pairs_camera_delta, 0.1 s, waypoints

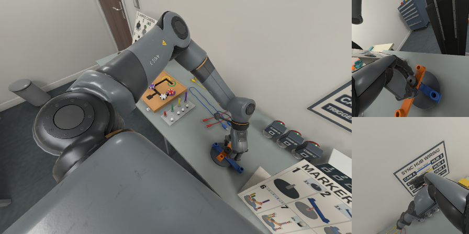R 489 -24 177, -17 -49 85, 98 -4 17, 96, tips 17 -13 122, 29 106 123, 6 107 125, -18 107 121. L 247 154 554, -1 53 85, -12 -84 52, 37, tips 17 -20 123, 26 -73 124, 6 -73 125, -13 -40 66. Base. Head 37 57. Camera 636, 0 -54 -84

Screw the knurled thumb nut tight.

R: position x=+0 y=+0 z=-1 rotation rx=+0.0 ry=+0.0 rz=+0.0 | L: position x=+2 y=+2 z=-2 rotation rx=+0.0 ry=-25.1 rz=-40.8 grip=+1 thumb thumb_x=+0 thumb_y=+0 thumb_z=+0 index index_x=+0 index_y=+1 index_z=+0 middle middle_x=+0 middle_y=+0 middle_z=+0 ring ring_x=+0 ring_y=+0 ring_z=+0 | base forward=+0 left=+0 turn_left=+0.0 | head pan=-0.5 tilt=-0.3
